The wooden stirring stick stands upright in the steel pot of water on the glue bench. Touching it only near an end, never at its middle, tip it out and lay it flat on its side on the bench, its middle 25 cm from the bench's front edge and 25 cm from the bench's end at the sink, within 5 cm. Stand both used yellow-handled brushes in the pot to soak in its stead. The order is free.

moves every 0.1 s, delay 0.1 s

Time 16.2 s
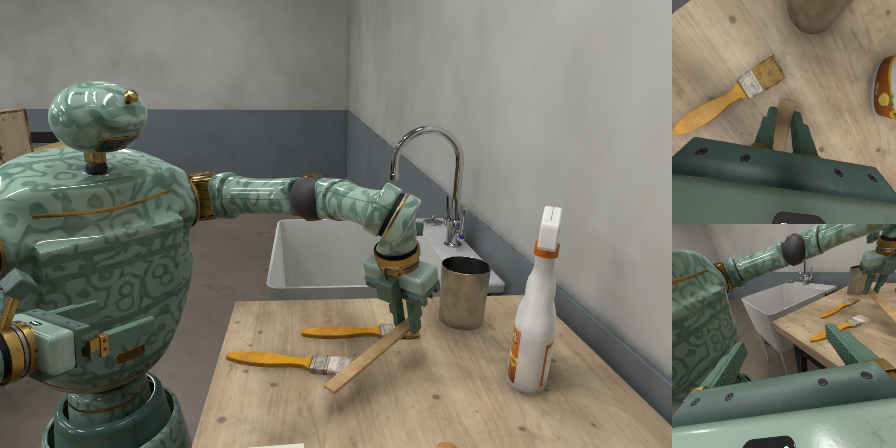C518 R425581397549515586587494451110e335607359 L531600423518596521575500434021e489558476

hold
hold
L499509500498500502500
L499519500497500503500
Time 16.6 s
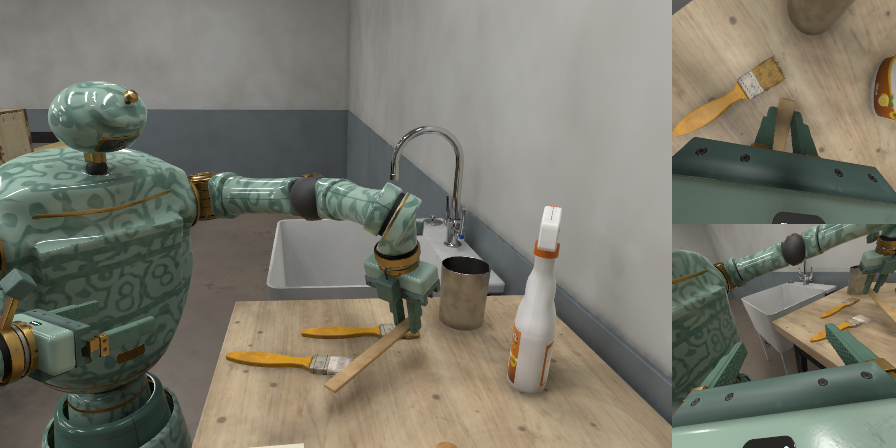C518 R425581397549515586587494451110e335607359 L531601423518596521575500434021e489558476

L500525500497500503500
L500524500497500502500
L499517500
L499509501499500501523
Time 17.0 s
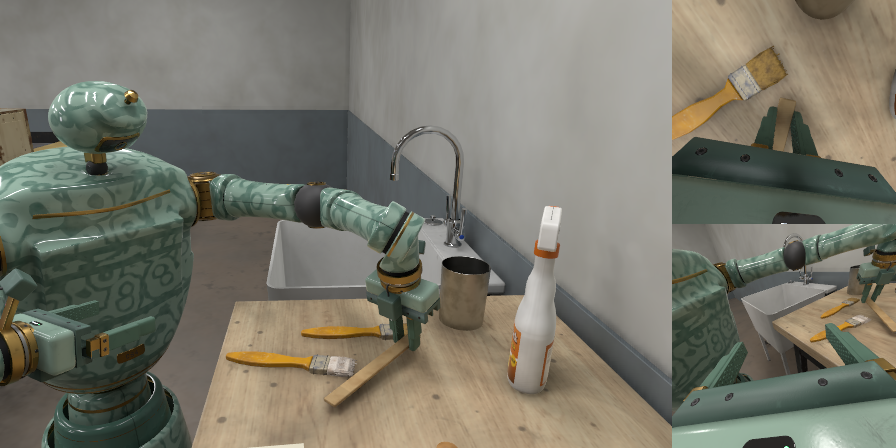C518 R425581397549515586587494451110e335607359 L531611423515597517575500434021e491564479

L499503501
hold
hold
hold
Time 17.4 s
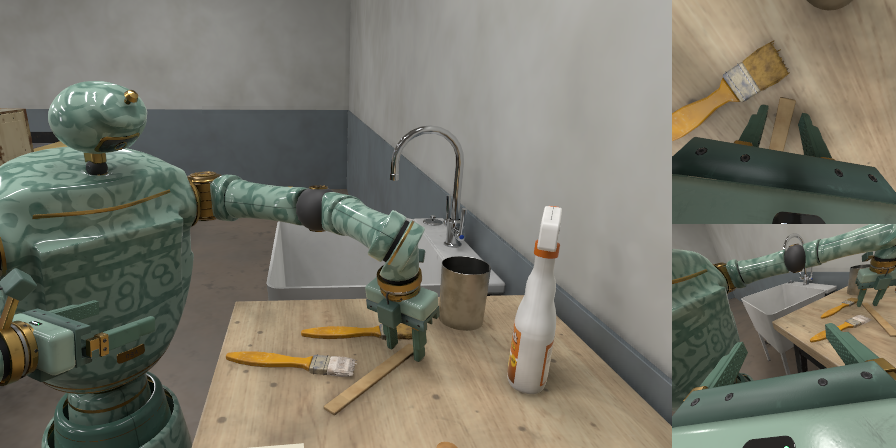C518 R425581397549515586587494451110e335607359 L531612423514598516575500434044e491565479

hold
L499490500500501499500
L498480500500502499510
L495470502501506499500
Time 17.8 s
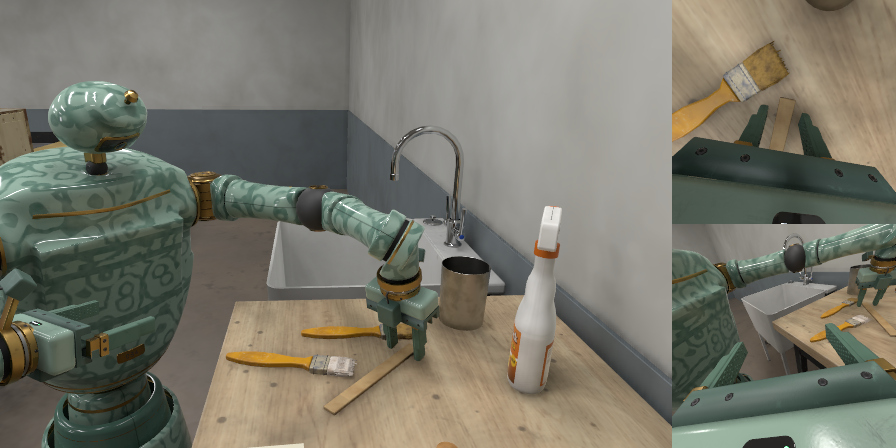C518 R425581397549515586587494451110e335607359 L531611423514598516575500434044e491564479

L491466504502510498500
L484467507502514497500
L476471510502517496500
L470478513502518496500
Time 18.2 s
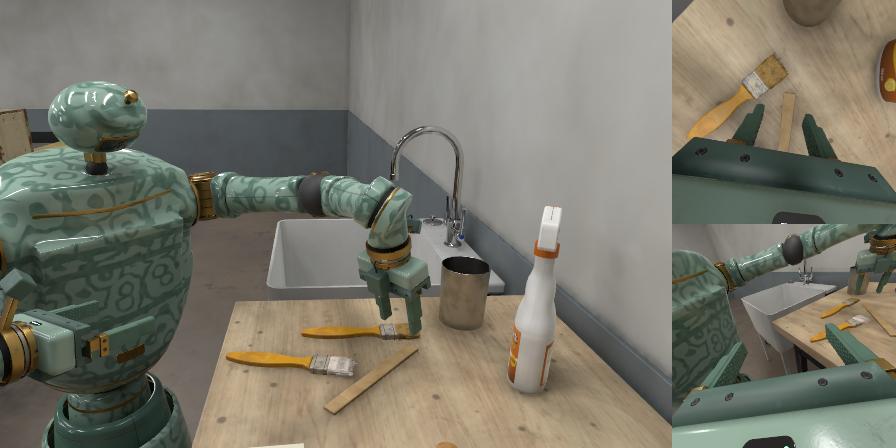C518 R425581397549515586587494451110e335607359 L526596425521597515563499422054e494555486

L465484515502518496500
L462491516503518496500
L461496516503519497500
L461503516503519497500
